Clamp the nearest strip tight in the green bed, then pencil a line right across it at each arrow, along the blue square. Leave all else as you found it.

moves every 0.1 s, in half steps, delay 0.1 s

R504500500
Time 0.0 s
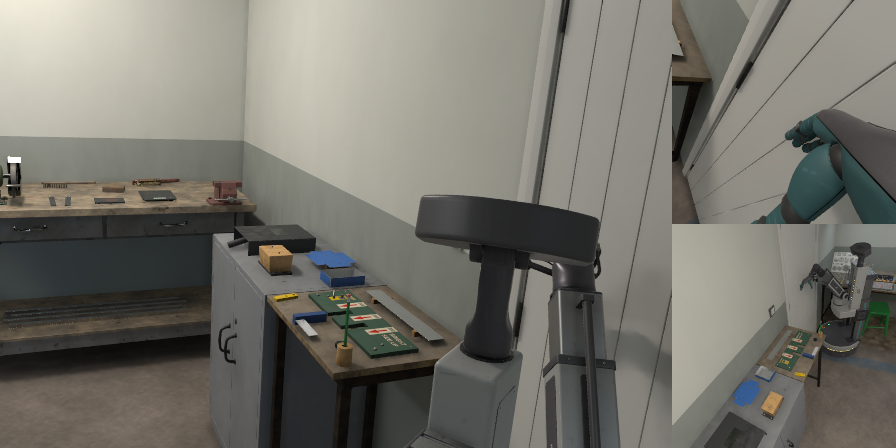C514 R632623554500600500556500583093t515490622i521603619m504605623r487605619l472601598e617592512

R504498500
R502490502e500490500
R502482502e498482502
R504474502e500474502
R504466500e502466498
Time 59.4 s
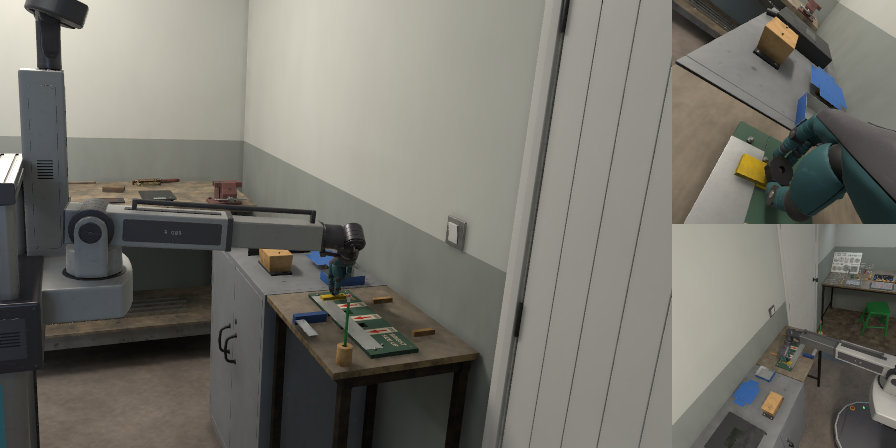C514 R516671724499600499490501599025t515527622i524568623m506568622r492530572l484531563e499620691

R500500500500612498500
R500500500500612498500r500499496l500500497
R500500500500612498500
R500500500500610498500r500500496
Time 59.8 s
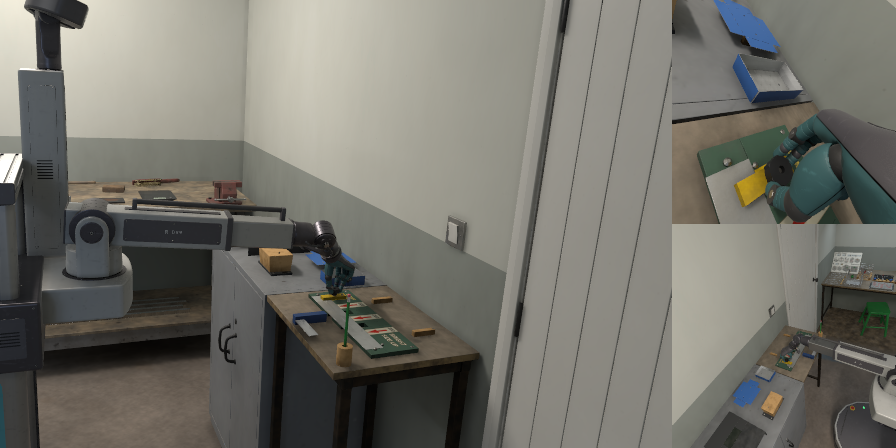C514 R516671724499600500565501576025t515527622i524568623m506568623r492529569l483530559e477620693

R500500500498610498500
R502498502498612498500
R502498502498612498500i498490498r500500497l501501500
R502498500498612498500
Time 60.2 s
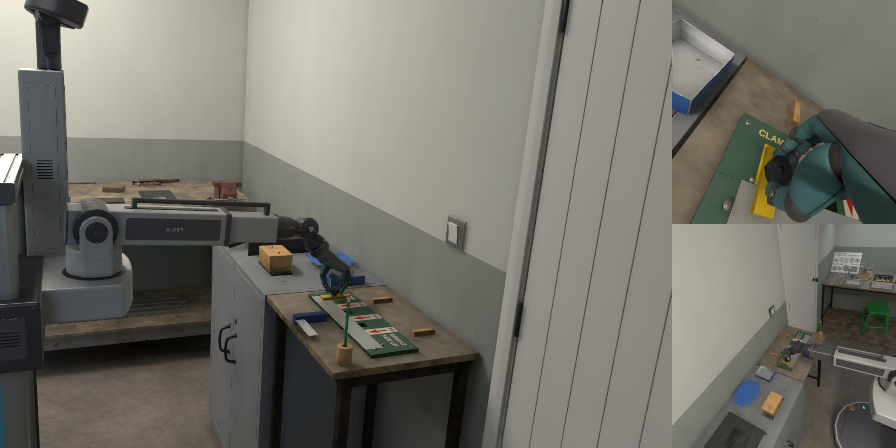C514 R516671724499600501600501506025t515527622i524568623m506568623r492529566l483530557e466620707

R502498500496612498500
R502498500496614500500
R504498500498614500500
R504498500498614500500
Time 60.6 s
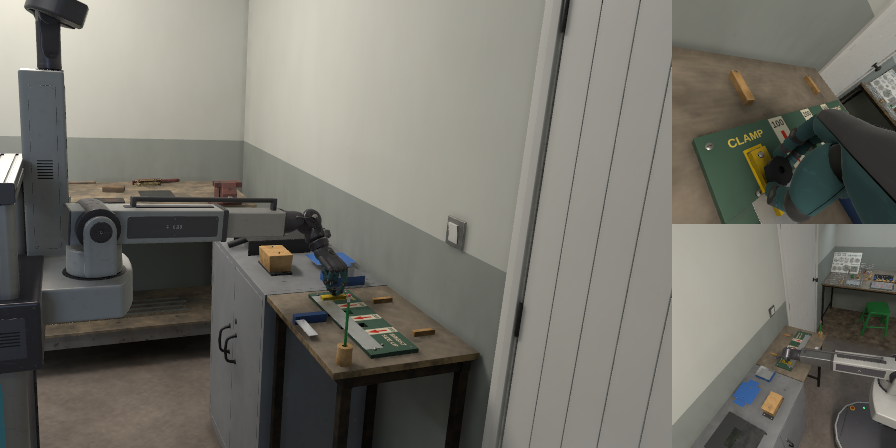C514 R516671724500600501574501432025t515527622i524568623m506568623r492529565l484531556e471620727

R502498498498610500500
R502498498498598502500
R502498498498582502500
R502498498498560502500
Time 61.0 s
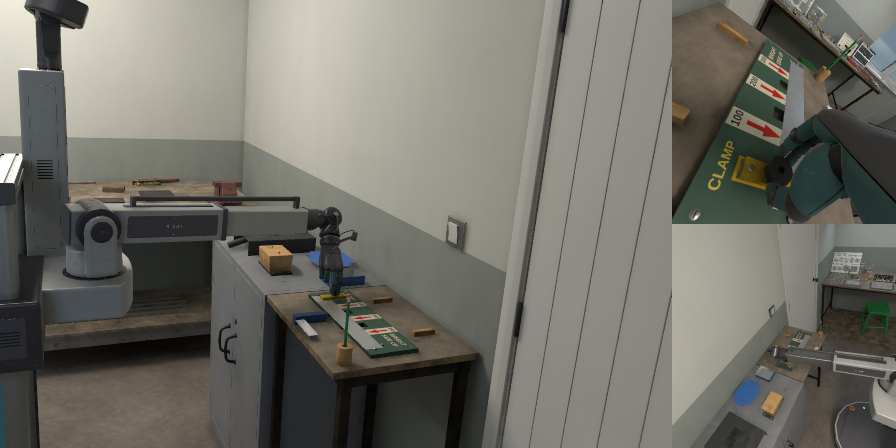C514 R516671724501600501505501400025t515527622i524567623m506567623r492529565l484531556e489620738

R502496498498542502500
R502496498500522502500
hold
hold
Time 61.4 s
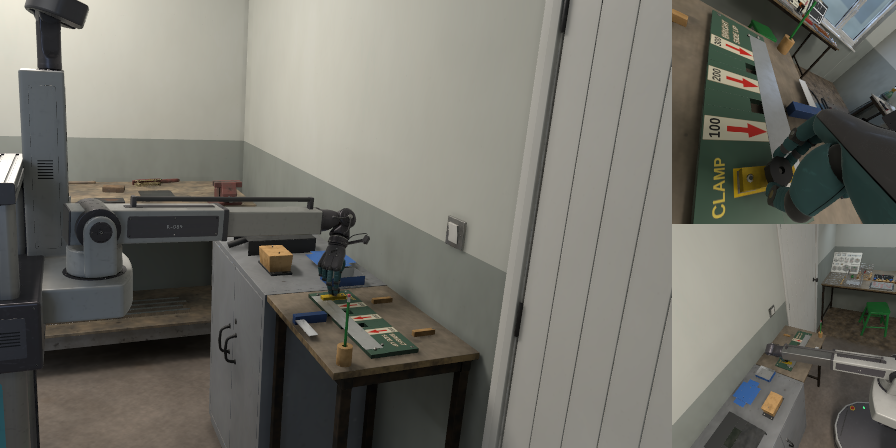C514 R516671724500600500473500404025t514527622i524567623m506568623r492529565l484531556e498620739

R502498498500496500500t503515495i498493498m500493497
R502498498500490500500t501505499i499498500m500498499r500500499l500500501
R502498498500480500500t500499500i500501500m500501500r500500499l499500500
R502498498500470500500r499500500l501500500
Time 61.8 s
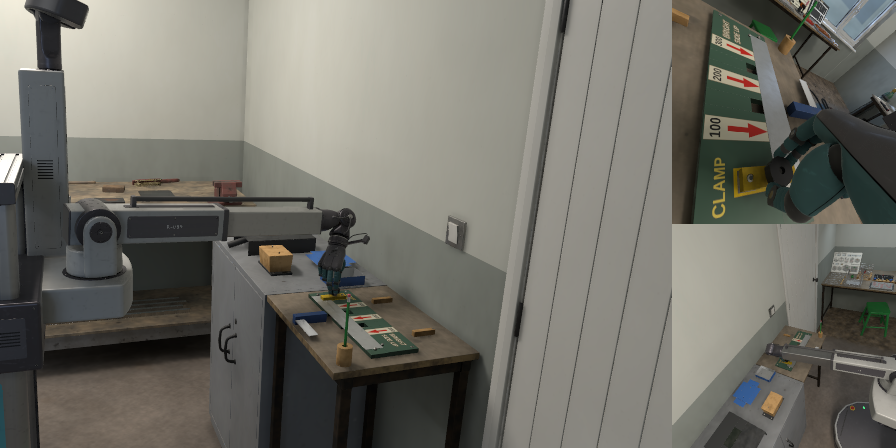C514 R516671724500600500476500403026t514527622i523568623m506568623r492529565l483531556e497620739

R502498498500450500500i501501500m500501500r499500500l501500500
R500500500500428500500t500500499m500501500r501500500l501500500
R500500498500410500500t499498500i500503500m500503500r501500500
R500500498500398500500t499494500i500506500m500506500r500500503l500500502
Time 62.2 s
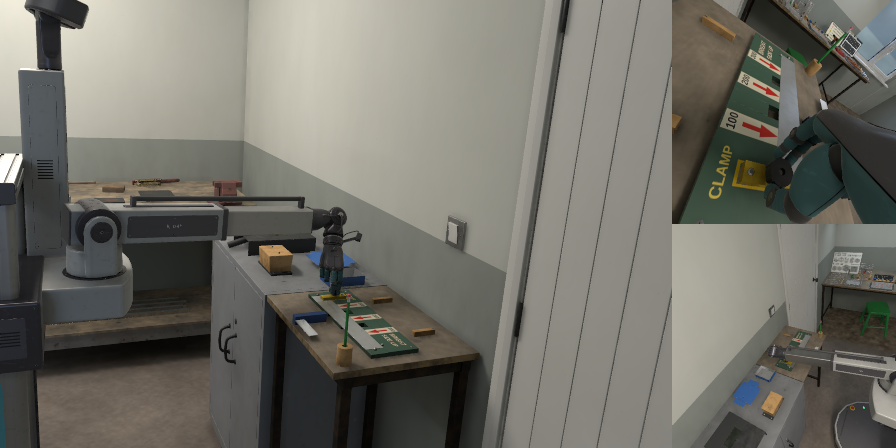C514 R516671724500600500510500401030t515524622i524569623m506570623r492529565l483531556e488620738

R500500498500394500500t500494500r499501506l499500508
R500500498502390500500i500504500l499500507
R500500498502392500500t501499500l499501509
R500500498502392498500r500501503l500501505
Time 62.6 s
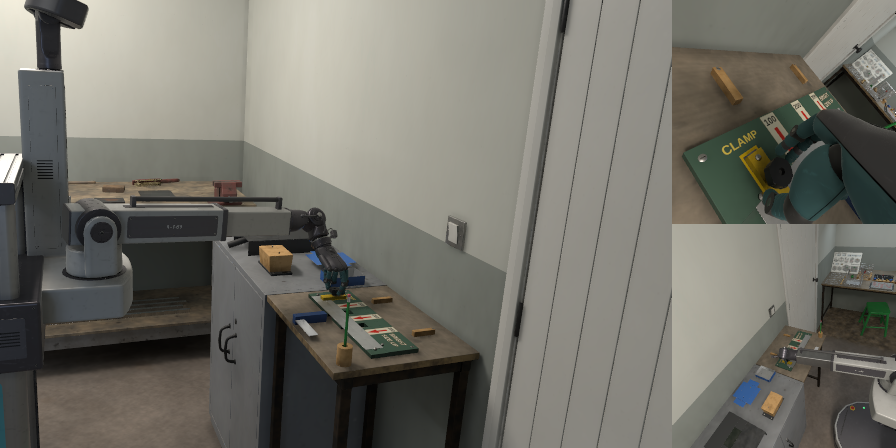C514 R516671724499600500576501435041t514519622i524575623m506575623r492529570l483531562e472620727

R500500498502392498500r500501503l500502504
R500500498502392500500r500501503l500501502
R500500498502392500500r499501503l500501502
R502500498504392500500r499501503l500500502
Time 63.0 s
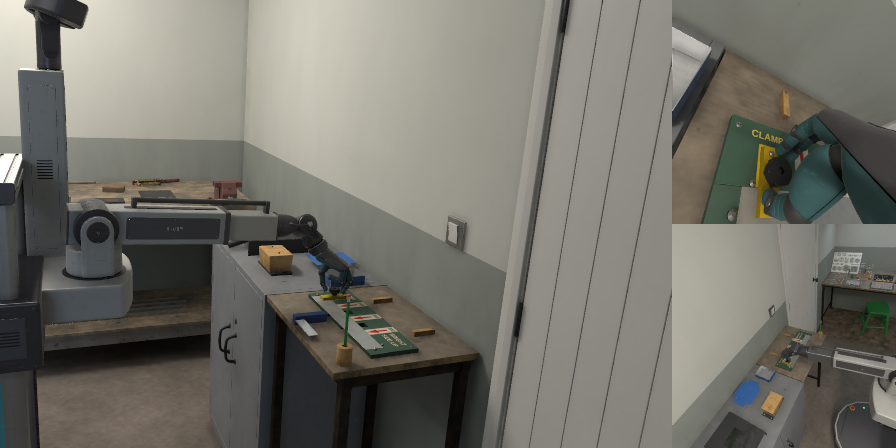C514 R516671724499600499600501508042t515519622i524576623m506576623r492531575l482532567e466620708

R504500498504392502500
R504500498504392502500
R502500500504392502500l500500501
R502500500504392502500l500500501
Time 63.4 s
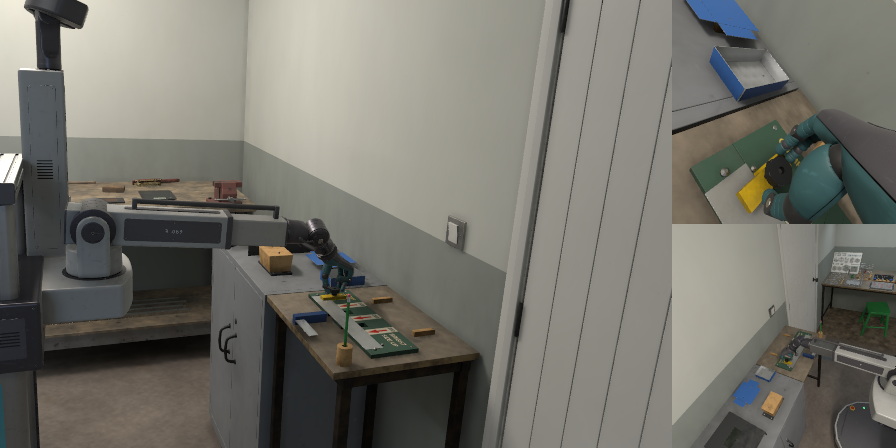C514 R516671724500600498565501576042t515519622i524576623m506576623r491532578l482532569e477620694

R502500500502390502500
R502500500502390502500l501500501
R502500500502392504500l501500501
R502500500500392504500
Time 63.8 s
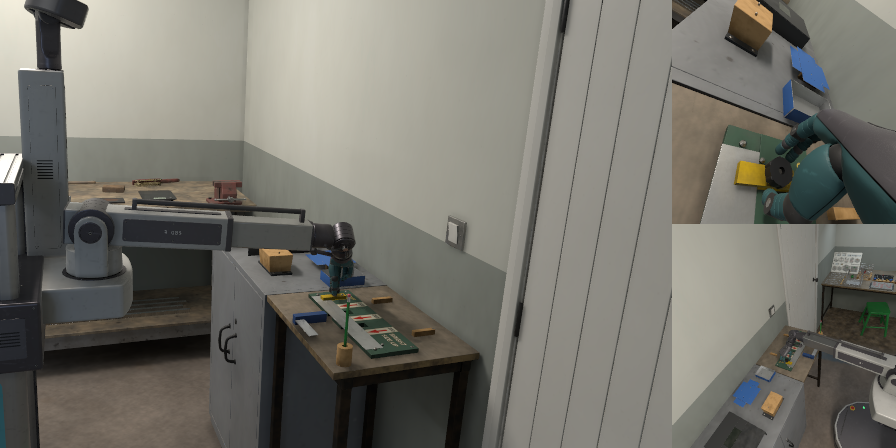C514 R516671724501600499493501600042t515519622i524576623m506576623r491532578l482532569e497620691

R502500500500400502500l500500501
R502498500500410502500
R502498500500430504500
R502498500498452504500t500501500i499498500m500498500
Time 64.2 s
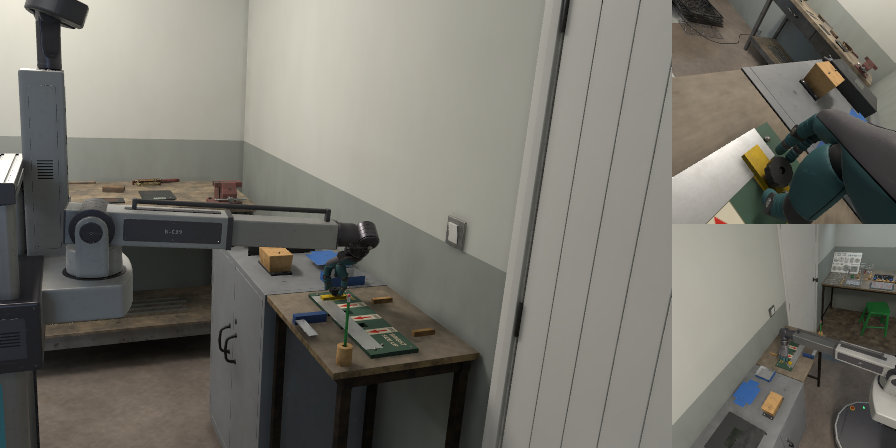C514 R516671724501600500429501570042t515519622i524576623m506576623r491532578l482532570e514620700

R500500500498466502500t500505500i499494500m500495500
R500500500500478502500t500508500i500491500m500492500
R500500500500492502500t500510500i500495500m500495500
R502500500500506500500t500504500i500495500m500495500
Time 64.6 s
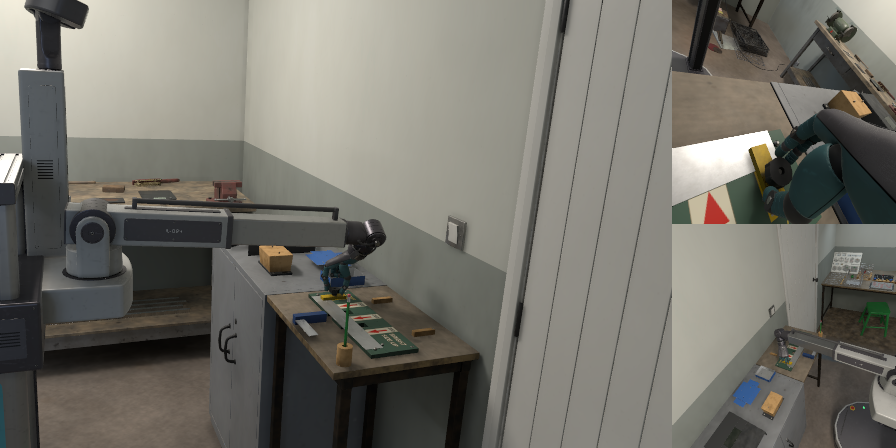C514 R516671724500600500412500548033t515523622i523570623m506571623r491532578l482532570e518620706

R500500498500520500500t500502499m500498499
R500500498500532500500t501510497i499493499m500494498r501499497l501500498
R502500498500552500500t502518494i499490498m500491497r501499496l502499496
R502500500500574500500t503520493i499490497m499490496r500499496
